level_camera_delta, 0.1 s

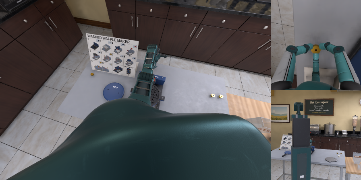R 160 671 576, 0 100 0, -59 1 -81, 20, tips 0 -18 151, 16 9 151, -16 9 151. Base. Camera 709, 0 90 43, 100 0 0

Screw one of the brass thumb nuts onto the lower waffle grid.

R500484500500500500485t500527484i467481475m533481474 B500500500
